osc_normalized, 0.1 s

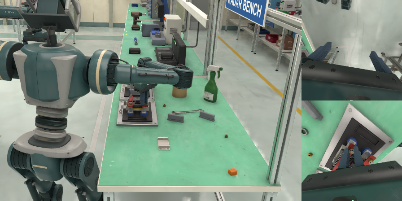R 384 -298 944, 0 0 -100, -88 48 0, 13. L 328 257 1162, 0 0 -100, 0 100 0, 110. Base. Camera -1142 -662 1619, 90 19 -39, 22 -97 3

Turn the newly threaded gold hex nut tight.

[-0.003, 0.001, 0.000, -0.013, 0.003, -0.009, 0.58, 0.000, 0.000, 0.000, 0.000, 0.000, 0.000, -1.00, 0.000, 0.000, 0.000]
